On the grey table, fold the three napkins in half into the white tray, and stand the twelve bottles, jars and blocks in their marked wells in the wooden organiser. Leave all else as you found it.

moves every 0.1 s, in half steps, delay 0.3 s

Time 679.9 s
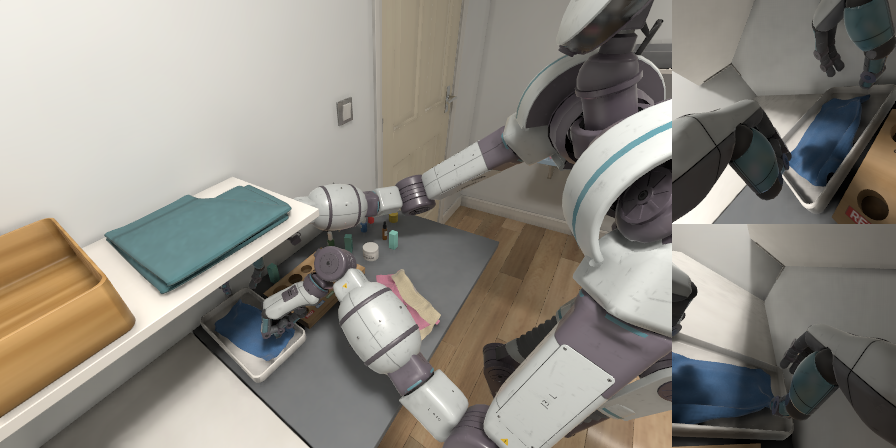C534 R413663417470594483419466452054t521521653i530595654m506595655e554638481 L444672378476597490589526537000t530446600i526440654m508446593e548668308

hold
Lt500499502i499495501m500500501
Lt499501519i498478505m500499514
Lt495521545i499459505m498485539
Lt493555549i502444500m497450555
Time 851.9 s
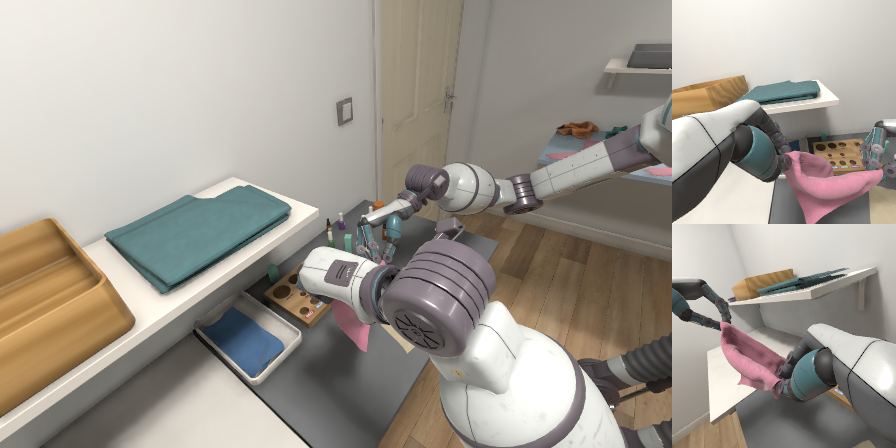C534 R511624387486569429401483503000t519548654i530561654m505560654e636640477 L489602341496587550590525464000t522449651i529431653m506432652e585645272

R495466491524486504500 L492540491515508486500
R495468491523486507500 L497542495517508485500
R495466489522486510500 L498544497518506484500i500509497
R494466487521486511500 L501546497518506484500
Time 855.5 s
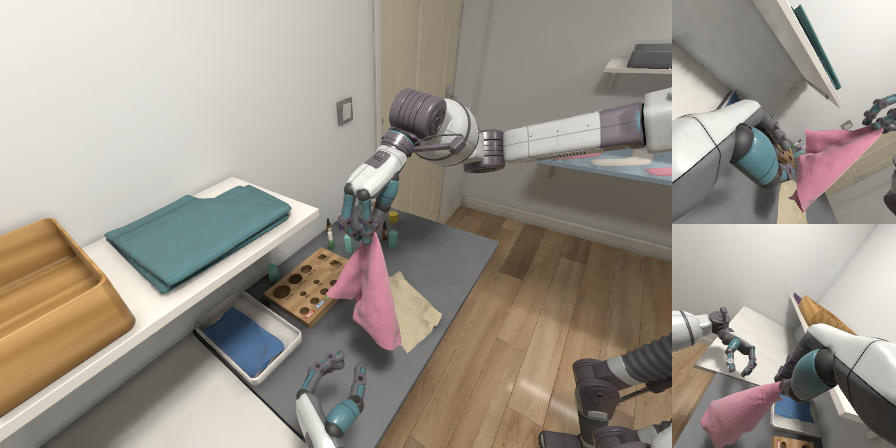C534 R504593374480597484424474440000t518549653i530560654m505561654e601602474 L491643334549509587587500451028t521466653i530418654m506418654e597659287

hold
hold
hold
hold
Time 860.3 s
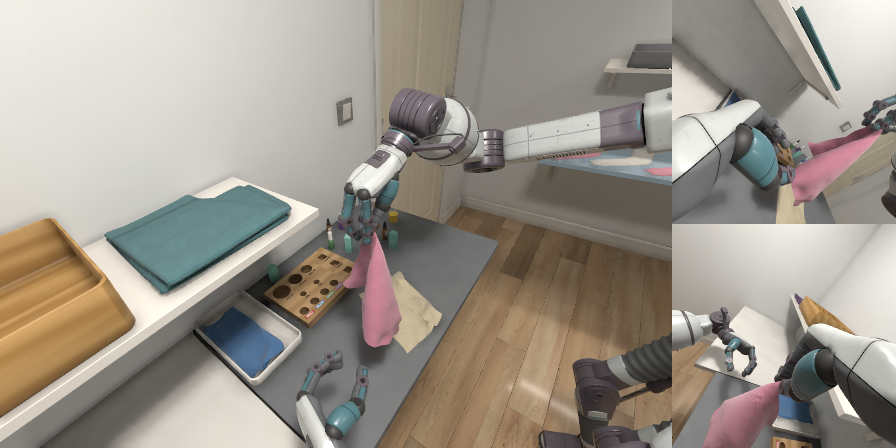C534 R504593374480597484425474439000t518549653i530560654m505561654e601601474 L491643334549509587587500451032t521468653i530416654m506416654e598659287

hold
hold
hold
hold
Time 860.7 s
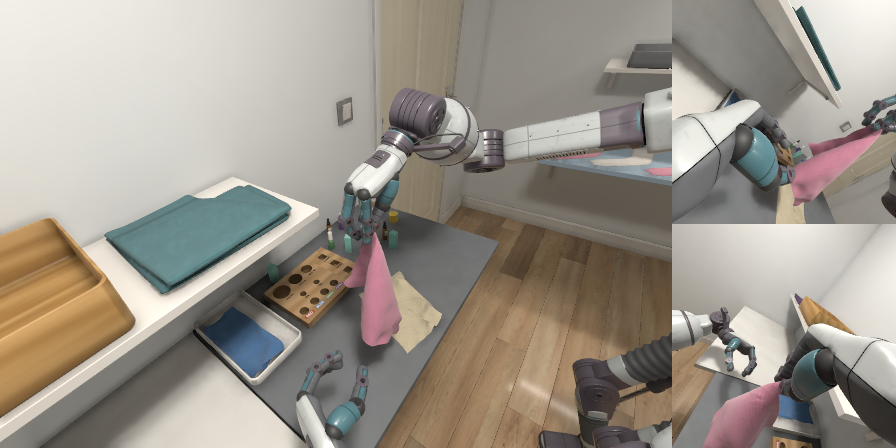C534 R504593374480597484425474439000t518549653i530560654m505561654e601601474 L491643334549509587587500451032t521468653i530416654m506416654e598659287

hold
hold
hold
hold
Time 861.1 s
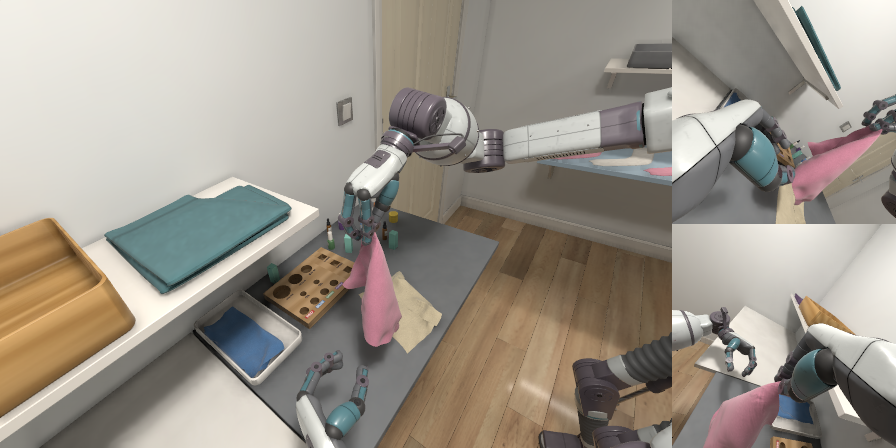C534 R504593374480597484425474439000t518549653i530560654m505561654e601601474 L491643334549509587587500451032t521468653i530416654m506416654e598659287

hold
hold
hold
hold
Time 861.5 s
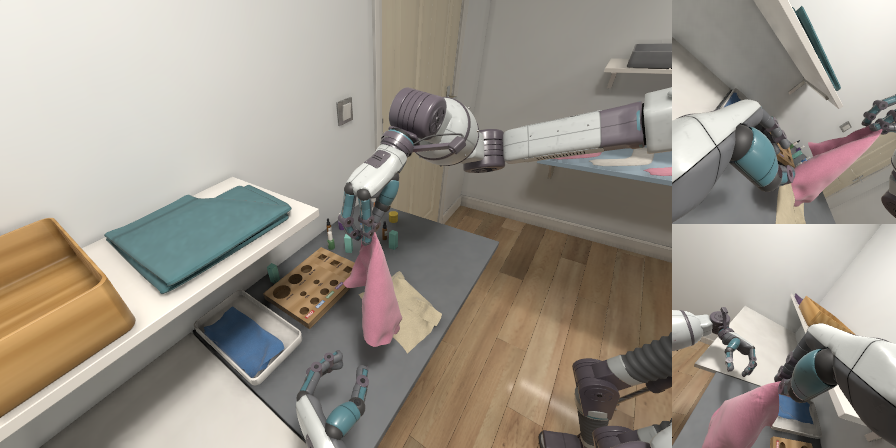C534 R504593374480597484425474439000t518549653i530560654m505561654e601601474 L491643334549509587587500451032t521468653i530416654m506416654e598659287

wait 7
R502500499500496500500
R501500497500490500500
R502500496500484500500 L502502499
R502498496500482500500
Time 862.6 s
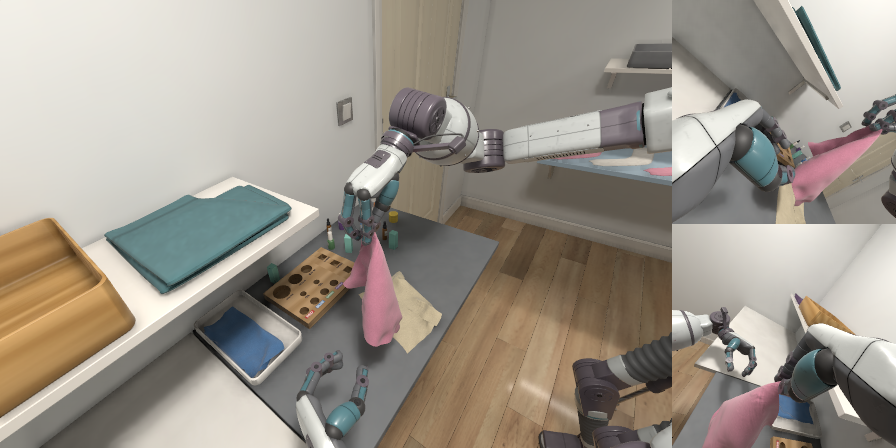C534 R504593374480597484425474439000t518549653i530560654m505561654e601601474 L491643334549509587587500451032t521468653i530416654m506416654e598659287

R503498498500480500500 L502504496
R503498498500478500500
R502500496499476498500 L503502498
R504500495499476498500 L502502499
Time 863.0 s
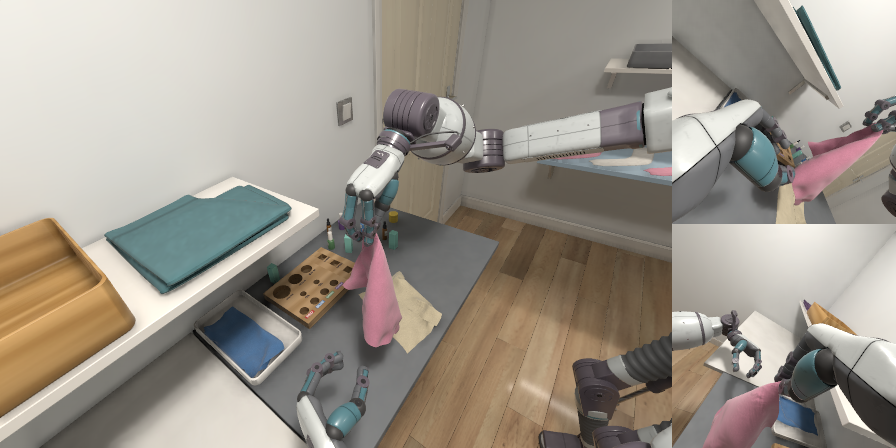C534 R505593373482597482432474431000t518549653i530560654m505561654e601601474 L491643334549509587587500451032t521468653i530416654m506416654e598660287

R502500496500476500500i499490496 L503504498502500499500
R502500496500476500500
R502500496500476500500 L503502498
R504500495499478498500
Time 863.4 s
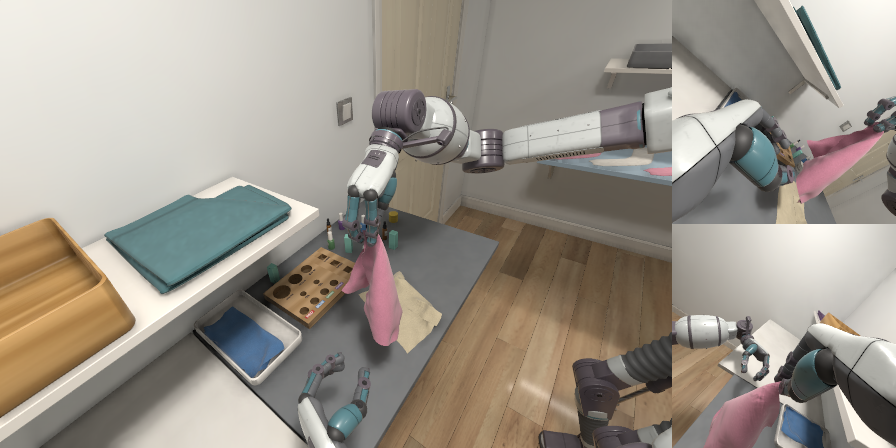C534 R506593372486597479447474419000t518549653i530559654m505561654e599601472 L492644333549508587587500451032t521468653i530416654m506416654e598660287

R504500495499478498500 L503502498
R502500496500476500500 L503500498
R502500496500476500500 L503500498
R502500496500476500500 L503500498
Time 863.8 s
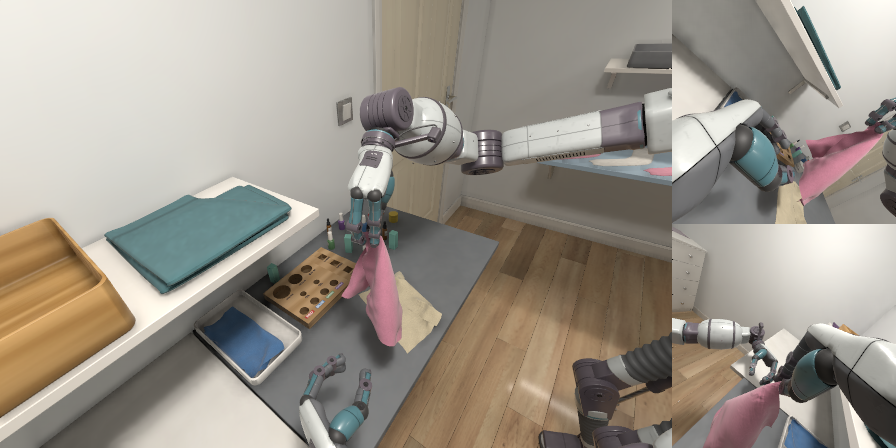C534 R507593371489597476459474412000t517549653i530559654m505562655e598601470 L493644333549508587587500451032t521468653i530416654m506416654e599660287

R502500496500476500500e486488485 L503502498502500499500
R502498496500476500500 L503500498
R502500496502478499500
R504502495502478499500 L504500500
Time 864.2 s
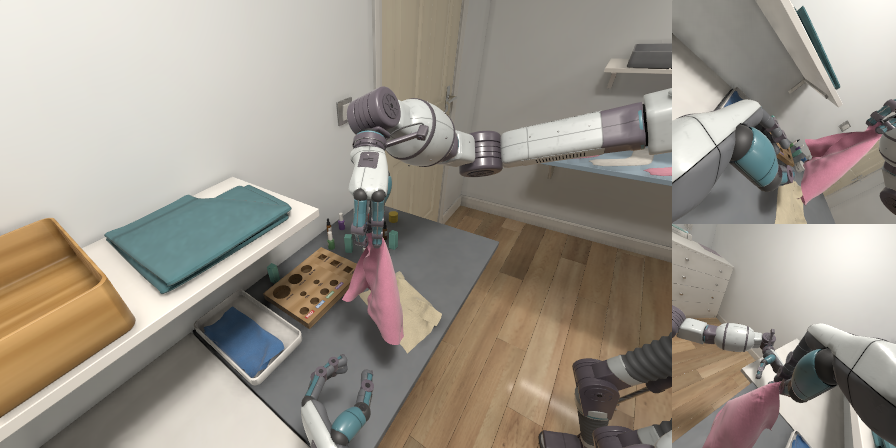C534 R507593370494596474478474406000t517549653i530559654m505562655e594600466 L493644333549507587587500451032t521468653i530416654m506416654e600661287

R504500495500476500500 L504500500502502499500
R502498496500476500500 L503500498
R502500496500476500500 L502500499
R501500494502478499500 L504502500
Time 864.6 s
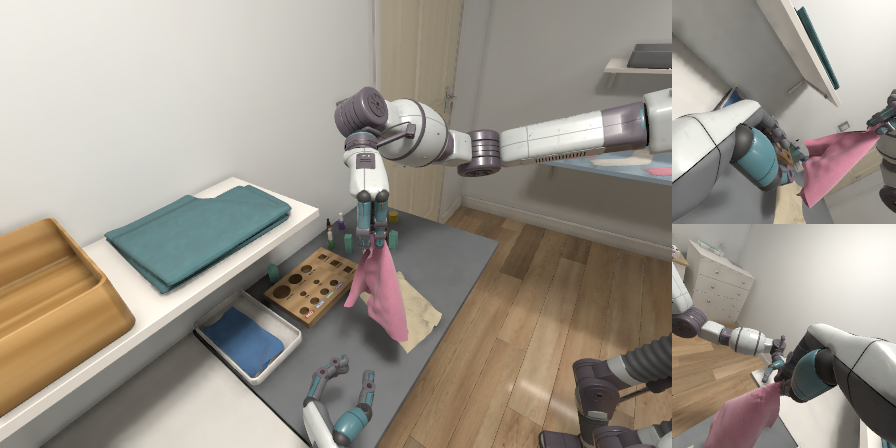C534 R508593369498597474494474404000t517549653i530559654m505562655e591598462 L494644332549507587587500451032t521468653i530416654m506416654e600661287

R502500496502478499500 L506502501502502499500
R504498495500476500500 L506500501
R502500496500476500500 L504500500
R501500494500476500500 L504500500
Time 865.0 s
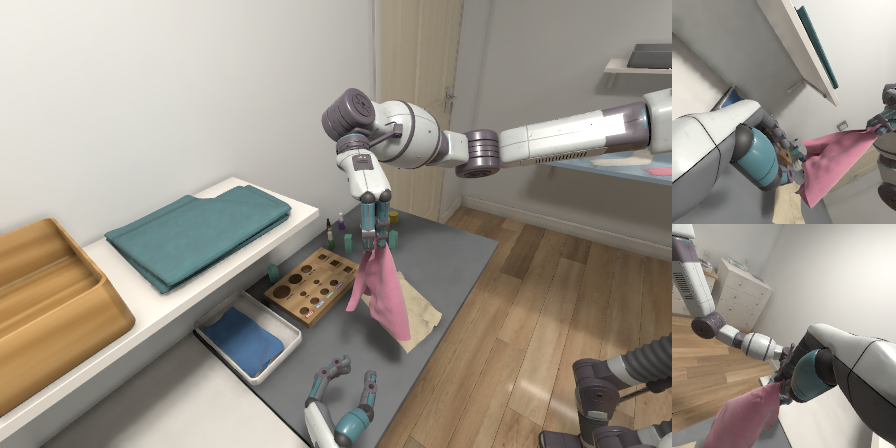C534 R509593369503597474510474404000t516549653i530558653m505563655e588595457 L495644332550506586586500450032t521468653i530416654m506416654e601661287

R503500493502476499500e483468484 L504500500502502499500
R503500493502478499500e484458493 L507500500
R502498496500480500500e486460492 L506500501
R502498496500480500500e490468487 L506500501
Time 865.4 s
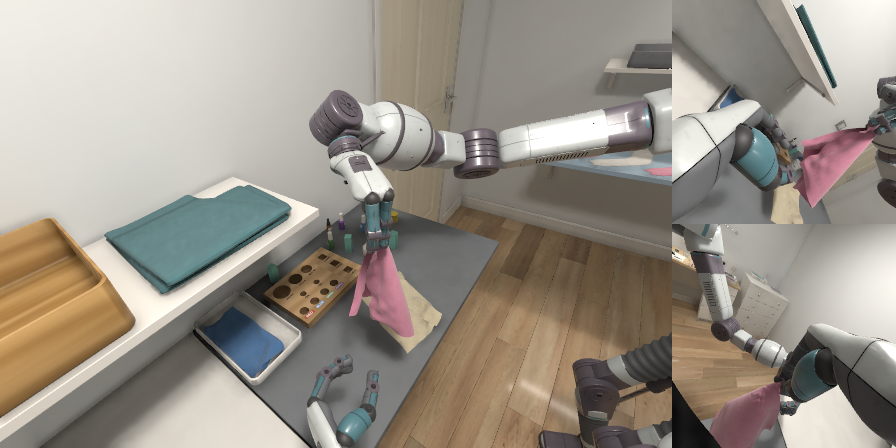C534 R510593367507597475527474407000t516549653i530558653m505563655e584591452 L496644332551505586586500449032t521468653i530416654m506416654e601662287

R502500499500484500500e491474489 L504500500502502499500
R501502497500490500500
Re497488499 L500500500
R500500500502498499500
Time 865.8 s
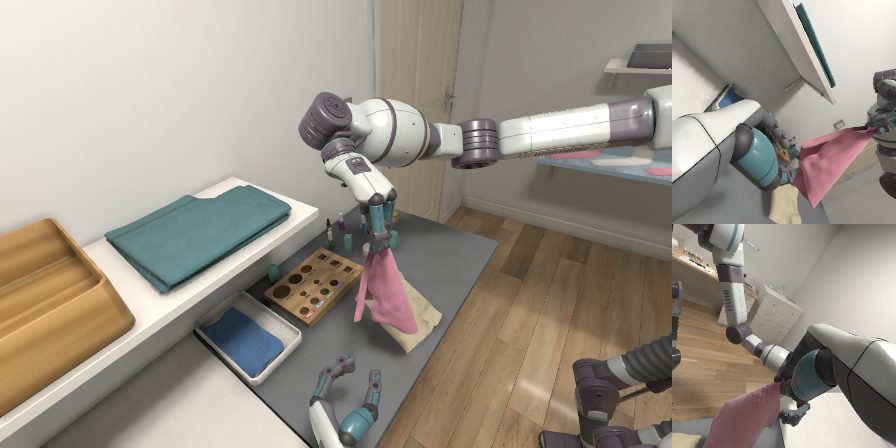C534 R511593367511597476539474412000t516549653i530558653m505563655e582584450 L497644332552504586586500448032t521468653i530416654m506416654e602662287

hold
hold
hold
hold
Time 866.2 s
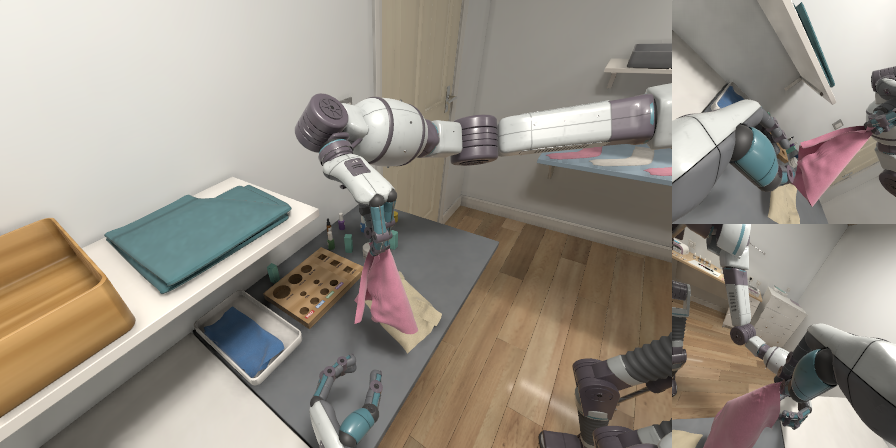C534 R511593367512597477541474413000t516549653i530558653m505563655e581582449 L497644333552504585585500448032t521468653i530416654m506416654e602662287

hold
hold
hold
hold
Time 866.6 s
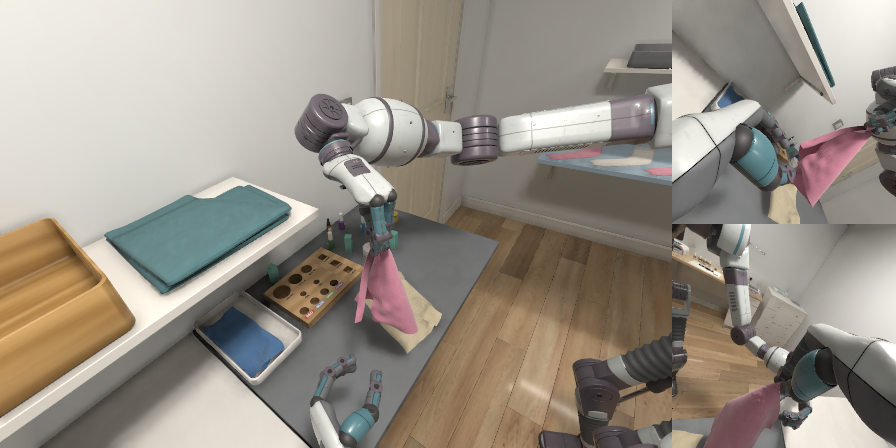C534 R511593367512597477541474413000t516549653i530558653m505563655e581583449 L497644332552504585585500448032t521468653i530416654m506416654e602662287

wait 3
L498502504500504500500
L498504508500510500500
L495504515500514500500
L493506519498518501500
L492506521498520501500
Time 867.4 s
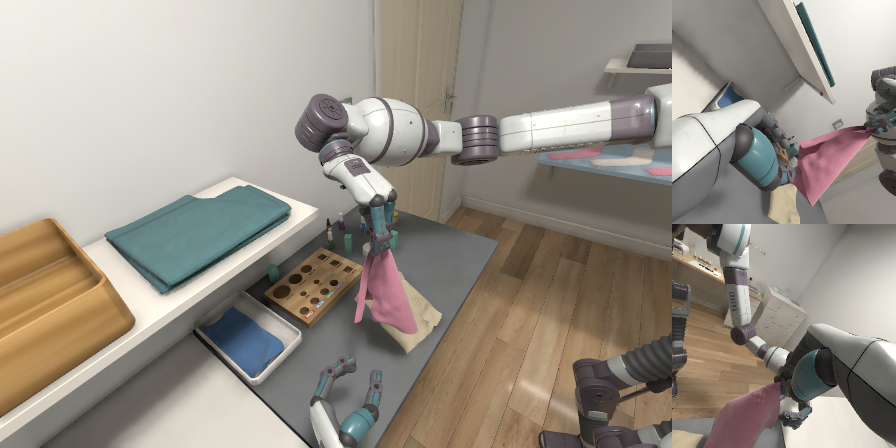C534 R511593367512597477541474413000t516549653i530558653m505563655e581583449 L497644333554503584584500446032t521468653i530416654m506416654e600660287

R500500500498500501500 L494506520500522500500
L494506520500522500500
L494504520498522501500e454466498
L495504522498522501500e457464487
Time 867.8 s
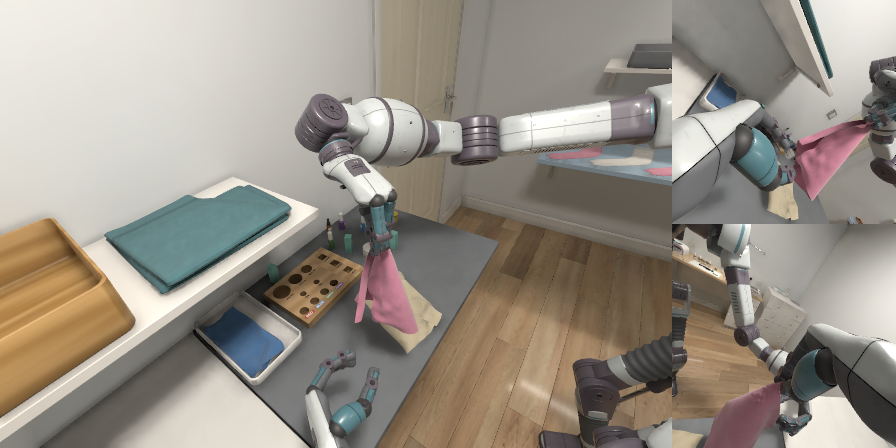C534 R511593367511597477541474413000t516549653i530558653m505563655e582583449 L497646337565504576576500435032t521468653i530416654m506416654e591655288

L493506519498520501500e457462484
L495506515500514500500e466468490
L496504509499510498500e479476492
hold
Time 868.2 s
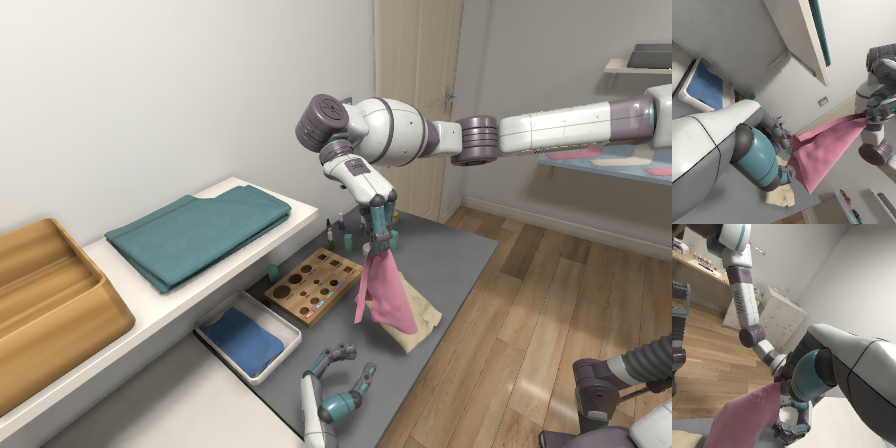C534 R511593367511597477541474413000t516549653i530558653m505563655e581583450 L496647341576504565565500424032t521468653i530416654m506416654e582647287

hold
hold
L499500506
L500500514
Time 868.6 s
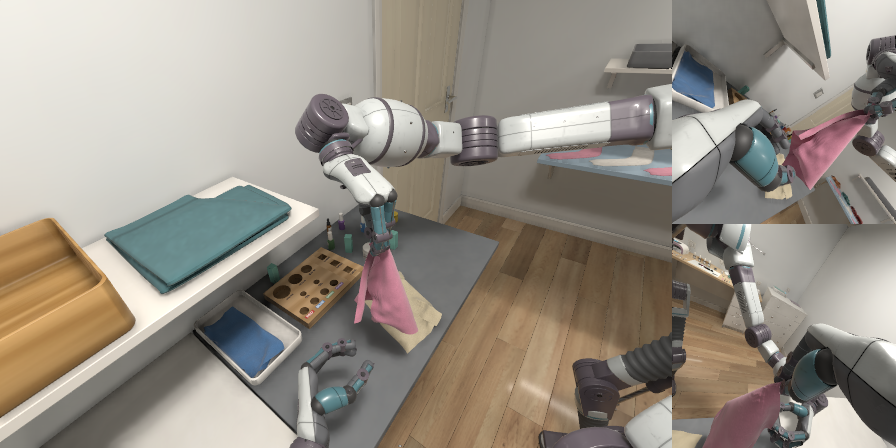C534 R511593367511597477541474413000t516549653i530558653m505563655e582583450 L496647342580503560560499420032t521468653i530416654m506416654e579644286

L499500522
L500500523502500499500
L502500527
L503500528502500499500
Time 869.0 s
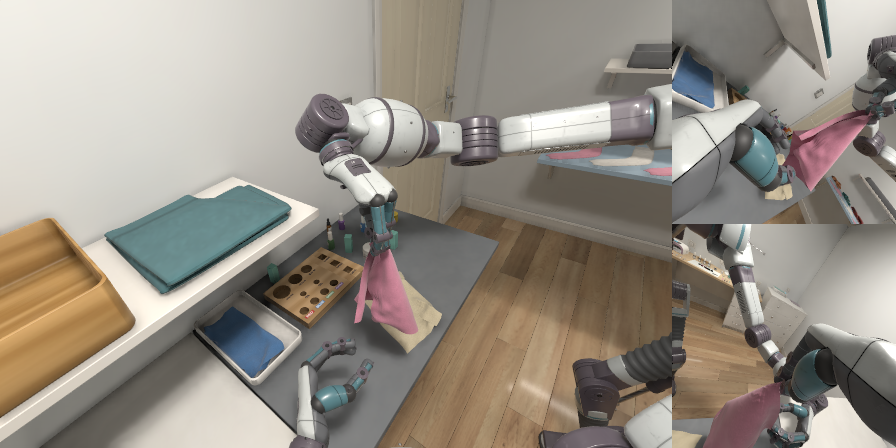C534 R511593367511597477541474413000t516549653i530558653m505563655e582583450 L495647344580504560560499420032t521468653i530416654m506416654e579645287

L505500527502500499500
L506498525
L508498524501500497500
L509498525502500496500
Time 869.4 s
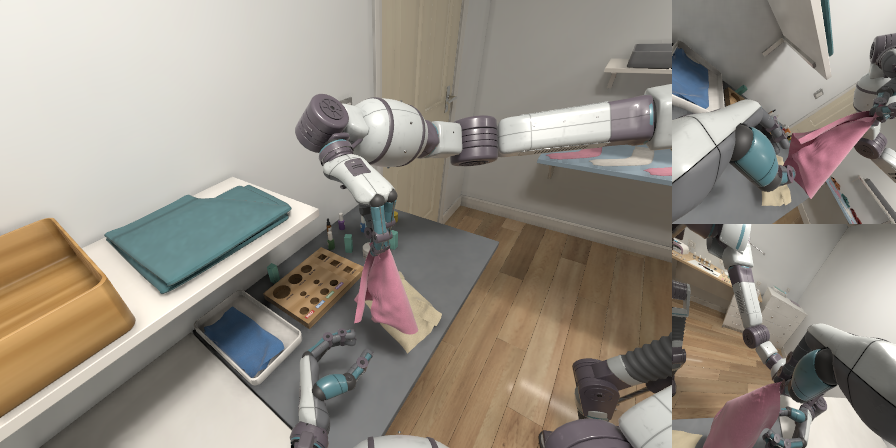C534 R511593367511597477541474413000t516549653i530558653m505563655e582583450 L496647350580502560560500420032t521468653i530416654m506416654e579646291

L509500525
L510498524
L512498523502500499500
L514498522
